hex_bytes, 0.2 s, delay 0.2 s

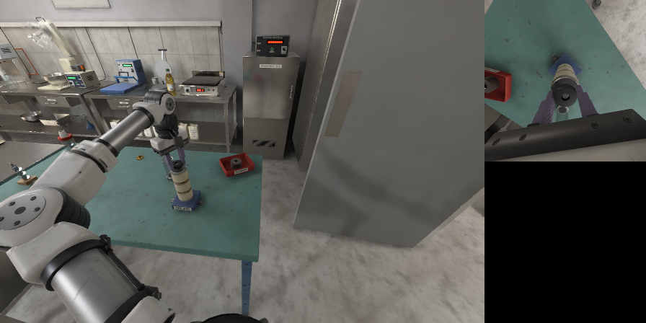R -240 391 509, 0 100 0, -61 0 -79, 39. Base. Camera 599, 0 60 80, 100 0 0

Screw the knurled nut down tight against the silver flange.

8038028047FA807BC8BAD800800800
